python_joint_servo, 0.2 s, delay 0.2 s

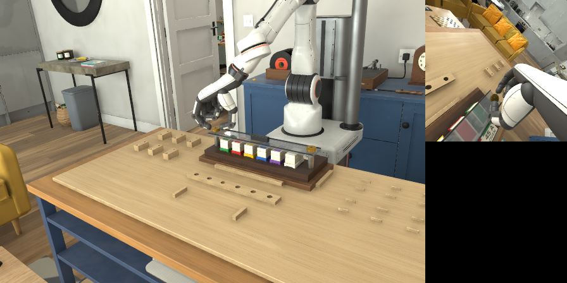R joints -3 -7 124 -61 72 75, 495 -99 943, -2 0 -100, 30 -95 -1, 13, tips 24 42 154, 25 91 156, 9 61 105, -14 57 92, -30 55 84. Torso joints 407. Base. Camera 1372 619 1358, -71 -60 -37, -62 78 -7
arm.servo_j([-0.054, -0.127, 2.160, -1.073, 1.257, 1.313])
arm.gripper.move(0.013)
arm.move_thumb(0.024, 0.042, 0.154)
arm.move_index(0.025, 0.091, 0.156)
arm.move_middle(0.009, 0.061, 0.105)
arm.move_ring(-0.014, 0.057, 0.092)
arm.move_little(-0.030, 0.055, 0.084)
torso.move(0.407)
base.move(0.000, 0.000, 0.000)

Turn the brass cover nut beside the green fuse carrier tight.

arm.servo_j([0.030, -0.251, 2.279, -0.940, 0.920, 1.028])
arm.gripper.move(0.009)
arm.move_thumb(0.024, 0.043, 0.154)
arm.move_index(0.025, 0.084, 0.156)
arm.move_middle(0.009, 0.062, 0.105)
arm.move_ring(-0.014, 0.057, 0.094)
arm.move_little(-0.030, 0.056, 0.084)
